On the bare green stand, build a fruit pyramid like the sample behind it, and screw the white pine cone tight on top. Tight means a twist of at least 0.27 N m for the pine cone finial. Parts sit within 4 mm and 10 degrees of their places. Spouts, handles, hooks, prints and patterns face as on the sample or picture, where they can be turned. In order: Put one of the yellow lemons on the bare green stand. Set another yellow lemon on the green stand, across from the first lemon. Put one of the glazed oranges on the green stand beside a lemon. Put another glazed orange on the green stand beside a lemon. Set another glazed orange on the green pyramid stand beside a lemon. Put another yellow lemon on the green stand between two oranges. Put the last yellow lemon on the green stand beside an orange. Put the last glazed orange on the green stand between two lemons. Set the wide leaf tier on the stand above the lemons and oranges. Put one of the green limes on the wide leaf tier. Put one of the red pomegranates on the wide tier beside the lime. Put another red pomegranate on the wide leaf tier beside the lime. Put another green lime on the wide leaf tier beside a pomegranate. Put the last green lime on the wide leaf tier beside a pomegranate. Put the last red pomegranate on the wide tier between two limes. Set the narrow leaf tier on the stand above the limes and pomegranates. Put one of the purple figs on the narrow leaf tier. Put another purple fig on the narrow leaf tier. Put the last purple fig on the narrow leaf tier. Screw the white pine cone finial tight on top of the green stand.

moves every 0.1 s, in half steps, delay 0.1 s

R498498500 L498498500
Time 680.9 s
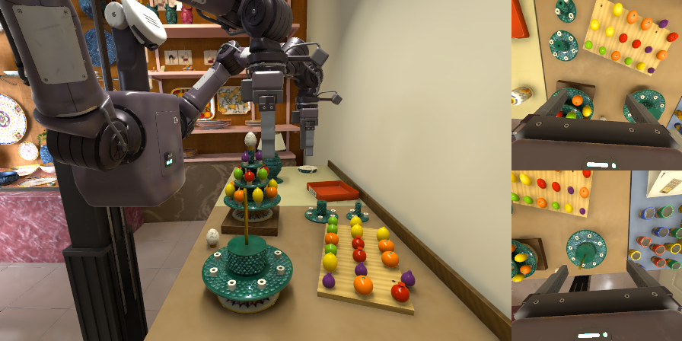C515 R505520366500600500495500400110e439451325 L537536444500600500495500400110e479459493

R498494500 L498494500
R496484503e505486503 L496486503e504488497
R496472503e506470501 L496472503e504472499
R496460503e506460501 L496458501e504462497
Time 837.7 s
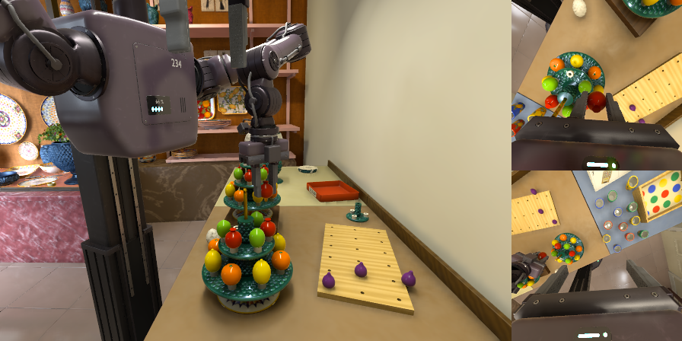C515 R488487329500600500460500409110e412418314 L504553397501600500586499550032e528455460

L420516484498498501500e497510438
L447522490
L475516497
L492504502
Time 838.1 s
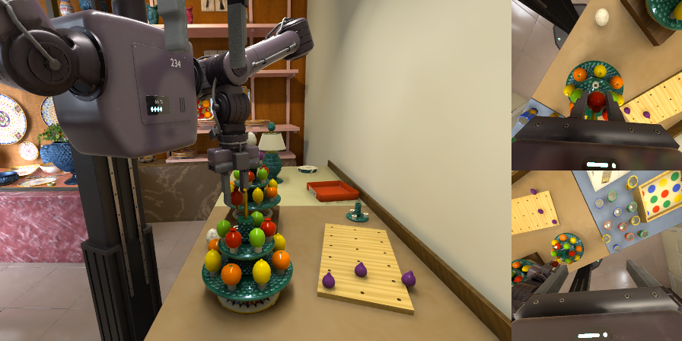C515 R487487328500600500460500409110e412418314 L486556393500600500586500551032e527456446

hold
hold
hold
hold
L498518501
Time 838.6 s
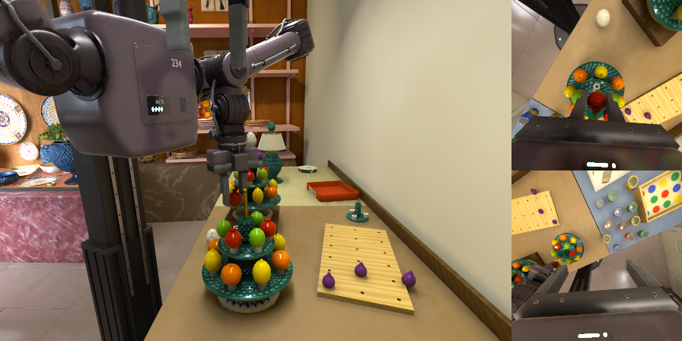C515 R488487329500600500460500409110e412418314 L485556393500600500586500551032e527456445

L500536500
L499544503
L499544503
L499534503
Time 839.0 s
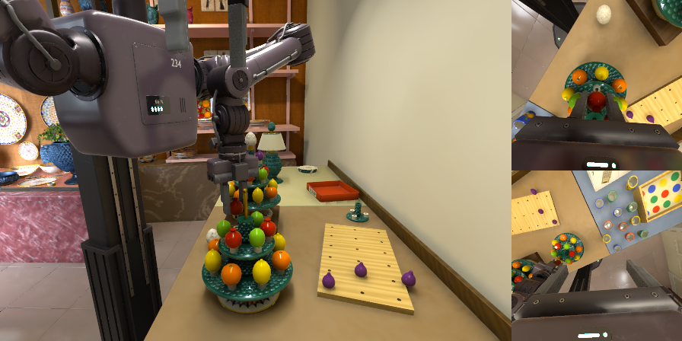C515 R488487328500600500460500409110e412418314 L486563393500600500586500551032e528460443

L498522504
L498518504
L498516501
L498510501
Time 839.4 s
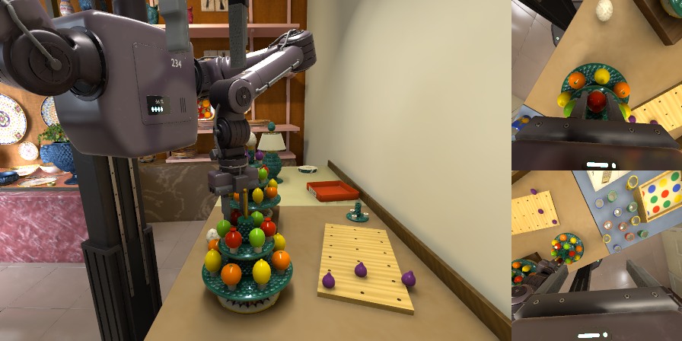C515 R488487329500600500460500409110e412418314 L486569393500600500586500551032e528465441

hold
hold
L499502503500500500510
hold
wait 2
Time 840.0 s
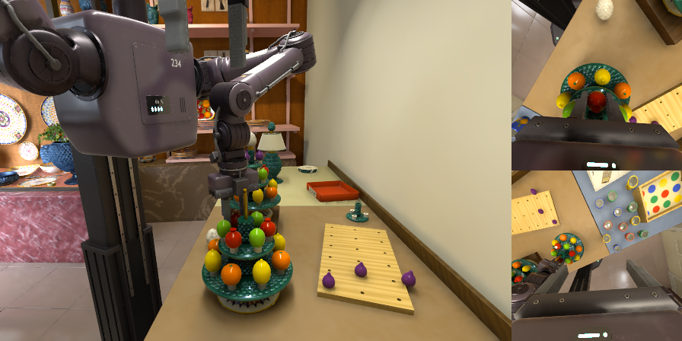C515 R488487329500600500460500409110e412418314 L486570393500600500586500551032e528465441

hold
hold
hold
hold
hold
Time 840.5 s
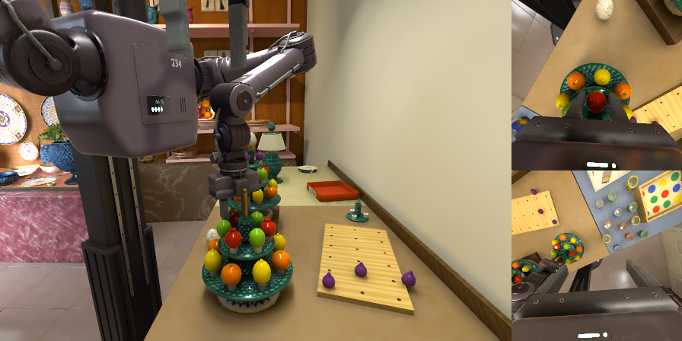C515 R488487328500600500460500409110e412418314 L486571393500600500586500551042e528466441

hold
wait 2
L499474503
L501450506
L515440517503504501500
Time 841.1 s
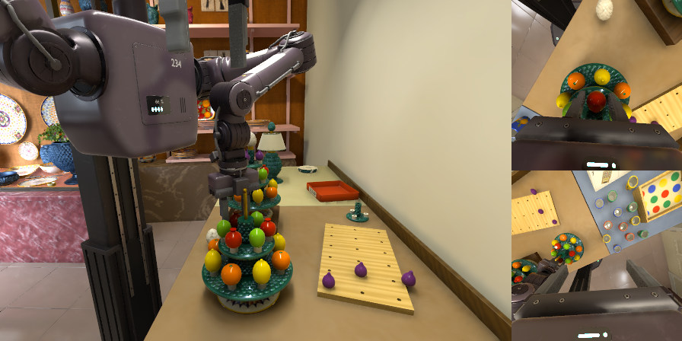C515 R488487328500600500460500409110e412418314 L486569393500600500586500551042e528464441

L532446530507508503500
L558470544508510505500
L576496559510512505500e504484580
L585512565510514505500
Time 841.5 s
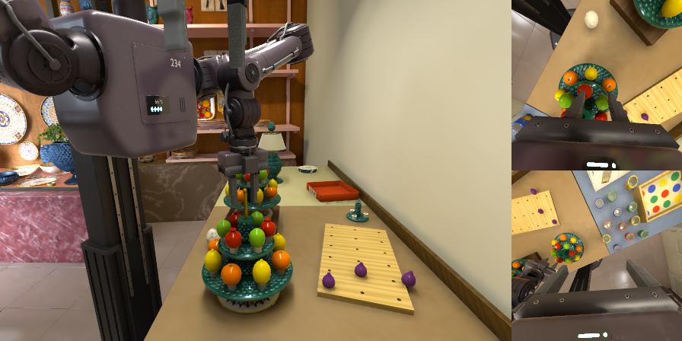C515 R487487328500600500460500409110e412418314 L493558398498600504588500547042e528457453

L585518565510514505500
L580522566511514503500
L578522565511514503500
L579522567511516503500
